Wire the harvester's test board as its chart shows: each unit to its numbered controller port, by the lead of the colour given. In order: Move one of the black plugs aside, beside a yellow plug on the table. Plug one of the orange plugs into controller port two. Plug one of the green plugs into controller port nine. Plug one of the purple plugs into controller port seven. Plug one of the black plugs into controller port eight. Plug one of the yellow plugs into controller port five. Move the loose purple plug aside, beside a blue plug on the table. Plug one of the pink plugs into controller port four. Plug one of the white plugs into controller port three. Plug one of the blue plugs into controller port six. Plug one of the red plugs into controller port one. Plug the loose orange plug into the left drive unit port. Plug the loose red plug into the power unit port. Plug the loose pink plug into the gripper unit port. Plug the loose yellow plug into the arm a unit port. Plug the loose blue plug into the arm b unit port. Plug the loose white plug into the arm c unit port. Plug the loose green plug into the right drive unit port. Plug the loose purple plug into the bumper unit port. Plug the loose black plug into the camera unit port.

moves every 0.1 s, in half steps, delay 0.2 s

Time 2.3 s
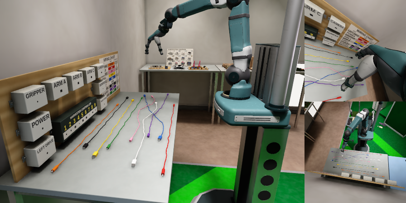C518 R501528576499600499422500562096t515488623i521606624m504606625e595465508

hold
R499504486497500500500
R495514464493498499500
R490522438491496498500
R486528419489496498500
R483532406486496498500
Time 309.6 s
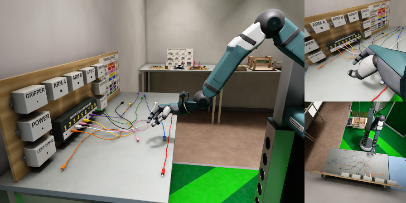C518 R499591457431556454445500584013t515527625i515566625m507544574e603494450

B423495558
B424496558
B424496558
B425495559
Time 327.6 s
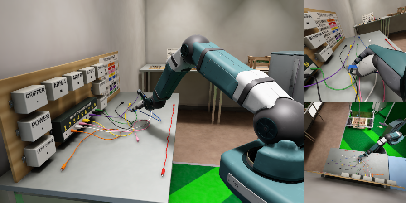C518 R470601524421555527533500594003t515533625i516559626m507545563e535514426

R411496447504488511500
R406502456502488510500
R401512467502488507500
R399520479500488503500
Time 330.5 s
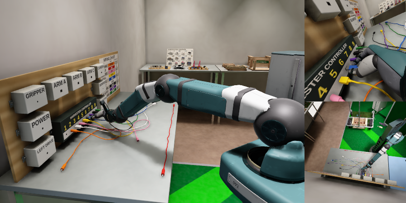C518 R416607510408536512514505599003t513534624i516559626m507545563e513545420

hold
Rt505516495
R496500499
R495500496
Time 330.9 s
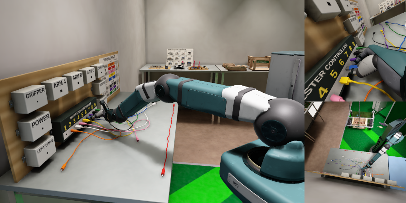C518 R416607510408536512514505599003t513534624i516559626m507545563e513545420

hold
R494498498
R494496500
R495498503
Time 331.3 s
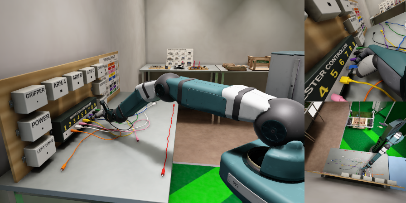C518 R416606510408536512514505599003t514534624i516559626m507545563e513544420

R496502505
R496504505
R497504503
R496506502
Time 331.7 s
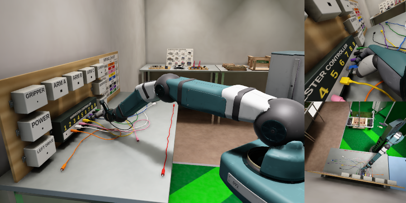C518 R416606510408536512514505599003t514534624i516559626m507545563e513544420

R496506499
R495504496
R497502495
R495496496
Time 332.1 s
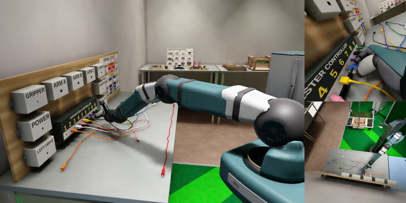C518 R415607510408536512514505599003t514534624i516559626m507545563e513545420

hold
R496498502
hold
R496500502
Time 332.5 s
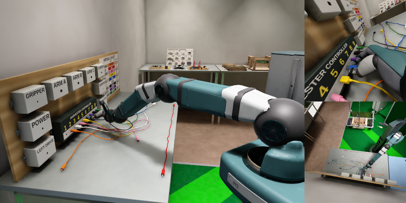C518 R415607510407536511514505599003t515534624i516559626m507545563e513545420

hold
hold
R496498499499498492500
R496496499499496483500t502518495i503481493
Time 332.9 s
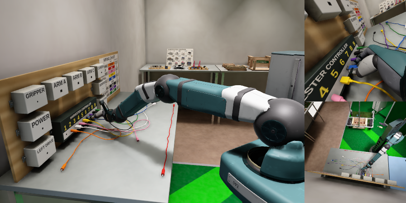C518 R415607510408536511514505599003t515534625i516559626m507545563e513545420

R494496498497494482500
R494496498497496485500
R493496496499496492500
R491498498
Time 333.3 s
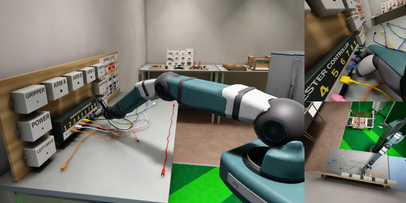C518 R415606510411546509512505599003t515534625i515559626m507545563e513543420

R490500496
R489500498
R489500498
R487502497
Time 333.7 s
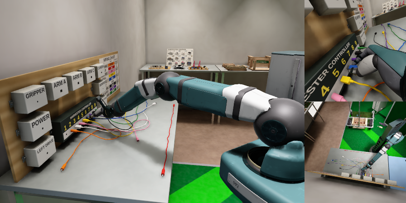C518 R415606510412548508511505599003t515534625i515559626m507545563e513543420

hold
hold
R496500499
R499500502500500500500t503513496i503484495
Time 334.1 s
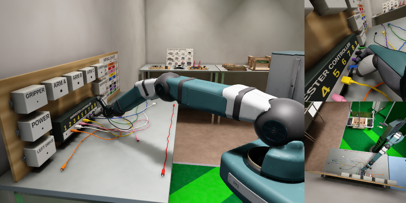C518 R414606510412548508511505599003t514534625i515559626m507545563e513543420

R499500502t501504499i501495499
Rt500499500i500501500
R497500500t499497500i499503500
Rt500495500i499505500
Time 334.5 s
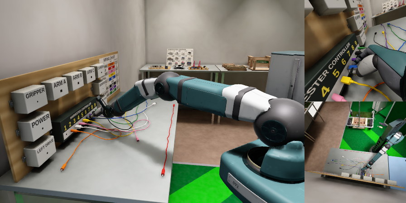C518 R415606510412548508512505599004t514534625i516560627m507545563e513543420

Rt500494500i499506499m500498503
Rt501496500i500504499m500497505
Rt501499499i500501499m500500506
Rm500500504
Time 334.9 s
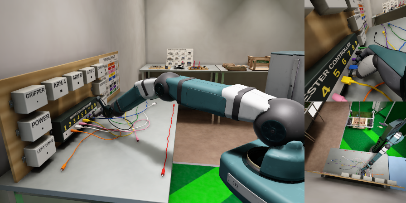C518 R414606510412548508511505599011t514528625i515565626m507544564e513543420

Ri500499500
R503500500t500501500m499500502
R513502498503500503500m499500502
R522504496506502502500
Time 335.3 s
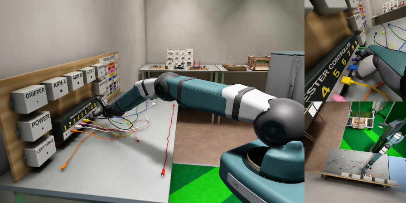C518 R414606510413548508511505599011t515528624i515565626m507543569e513543420

R526506494507502504500m500500502
R525506493506502502500m500500502
R517504496503500503500m500500502
R506500500502500501500m500500502
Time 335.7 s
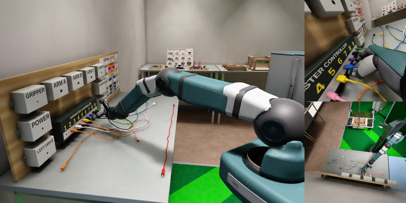C518 R420607509412545511512500599010t515529624i515565626m506543571e515538420

Rm500500502
R498500499t500505500i500494500
hold
Rt500505500i501494500
Rt500504500i501493500
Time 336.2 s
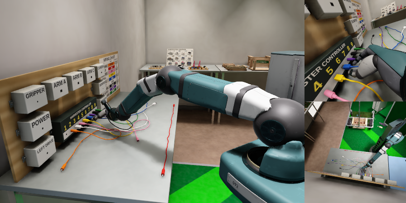C518 R420607509411545511512500599007t515531624i515563626m506543574e515538420

Rt500504500i501494500
Rt500504500i500498499
Rt500505500
Rt500505500
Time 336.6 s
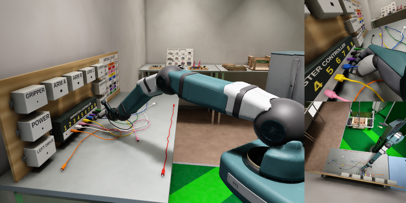C518 R420607509411545511512500599000t515535624i516557626m506543574e515538420

Rt500504498i501492498
Rt501509496i502486496m500500497
Rt501514494i503481494
R497500500m500500497
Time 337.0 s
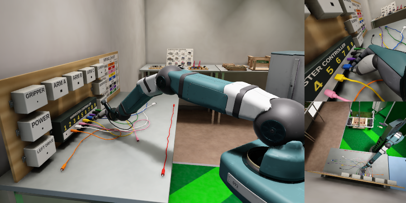C518 R420607509411545511512500599000t515539625i516557625m506543574e515538420

R492500501m500500497
R486500498m500500497
R481500497500498500500t502515494m500500497
R475500492m500500497
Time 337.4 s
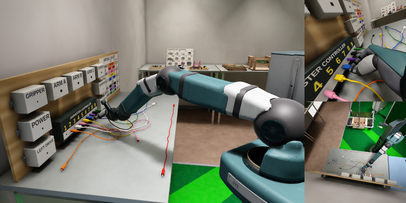C518 R420607509411545511512500599000t515538624i516554625m506543570e515538420

R472502486500496500500
R472502484i503483493m500500497
R478504486
R479506490
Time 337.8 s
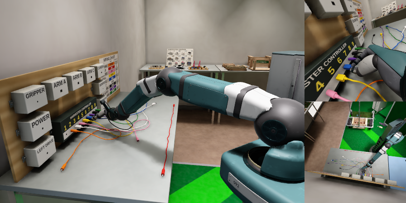C518 R418606508411545510511500599000t513539624i516554626m506543567e514539420

R480508493t503514495m500501498
R480506496
R480504499
R480500496
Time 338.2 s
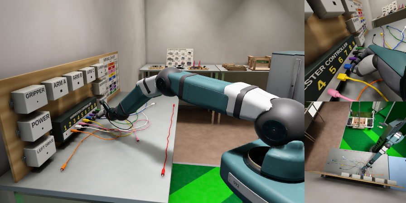C518 R418607508411545510511500599000t514539623i516555626m506544565e514539420

R480498493
R481502494
R480504496
hold
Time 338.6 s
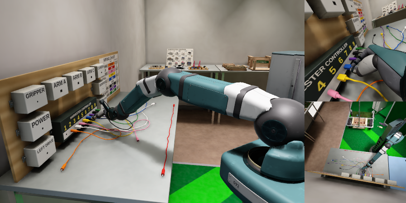C518 R418606508411545510511500599000t514539623i516555626m506544563e514539420

R481504494
hold
hold
R491502498500500500500
R503502500
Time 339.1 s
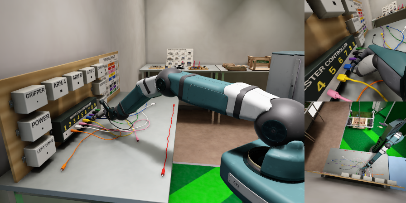C518 R418606508411545510511500599000t514539623i516555626m506544563e514539420

R504502501
R503502500
R503502500500500500500
R503502500
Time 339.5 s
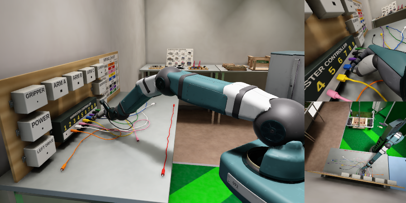C518 R419606509411545511512500599000t514538624i516554626m506544563e514539420

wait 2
Rt502513495i503486494
R500500500t501505498i501496498m500501503
Rt500495500i498507500m500499505
R501498498t500492500i498511500m500499510
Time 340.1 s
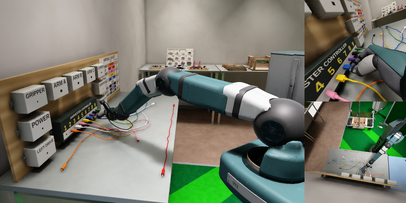C518 R419607509411545511512500599000t515538624i517554625m506544563e514539420

R507494498t500491500i498511500m500498505
R515490497t500494500i499507500m500499504
R530482496501502498500t500498500i499502500m500500502
R541474493503502497500t500505500i500496500m500501503
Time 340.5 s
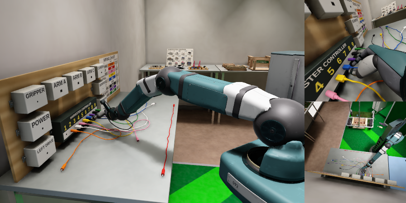C518 R420606509411545511512500599008t515530624i516564625m506543572e515536420

R545466491509498487500m500501502
R541464493515492476500i501495500
R531466495518490470500t500503500i501495500
R520472496516488469500t500503500
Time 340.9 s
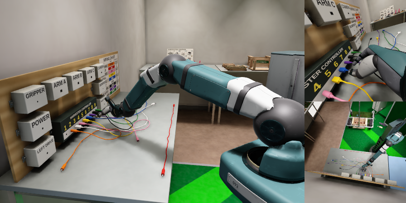C518 R428601508413548513513496599006t515532624i515562625m506544574e518527420

R514476496516486469500i500495500
R514478496518486470500t500503500i500495500
R517480496518486470500t500503500i500495500
R524482494518486470500t500503501i501495500
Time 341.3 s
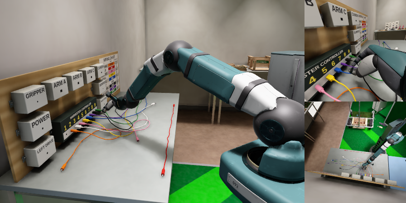C518 R433596507425565513501482598000t515536624i516557625m506544574e521517418

R533484492518486470500t500503501
R545486491516486469500t500504500
R562490490516488469500t500503499i500497499
R579496489516490469500t500508497i501492497m500500499
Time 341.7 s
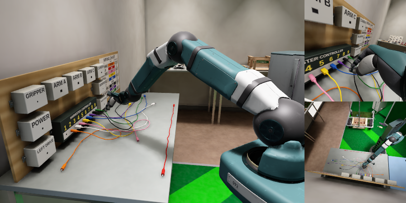C518 R439592506439578516486470594000t515538625i517552626m506544574e524510417

R587500485516490469500m500500497
R590500485515490468500t500505499i501495499
R590500485515490468500m500500497
R592502485513490466500m500500497
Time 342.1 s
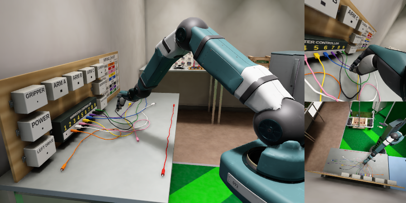C518 R456592503457587522471463588000t515540624i517551625m506544573e530500414

R592502485513488466500t500504498i500498499m500500497
R594500486513490466500t500503499i500501500m500499500
R596500487512490465500m500500502
R597502486512488465500i500501500m500500503
